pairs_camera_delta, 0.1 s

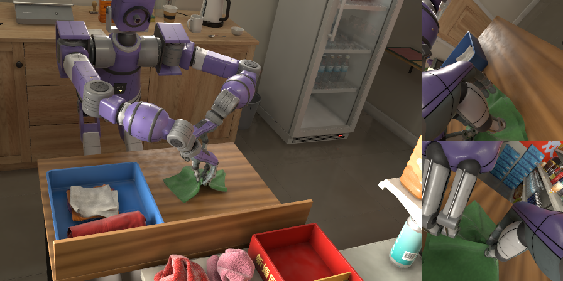R -31 126 1485, -14 84 52, 92 -9 39, 0, tips 14 35 125, 19 50 125, 4 50 126, -13 47 122. L -61 51 1544, -8 94 34, 91 -8 40, 50, tips 15 -14 125, 21 -79 125, 4 -79 125, -13 -79 122. Base. Camera 927, 16 -84 -52

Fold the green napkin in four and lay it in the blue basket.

R: position x=+2 y=-13 z=-9 rotation rx=+0.0 ry=-0.4 rz=+0.6 thumb thumb_x=+4 thumb_y=+27 thumb_z=-10 index index_x=+1 index_y=-16 index_z=-7 middle middle_x=+1 middle_y=-8 middle_z=-4 ring ring_x=+0 ring_y=+0 ring_z=+0 | L: grip=-1 thumb thumb_x=+0 thumb_y=+0 thumb_z=+0 index index_x=+0 index_y=+0 index_z=+0 ring ring_x=+0 ring_y=+1 ring_z=+0 | base forward=+0 left=+0 turn_left=+0.0
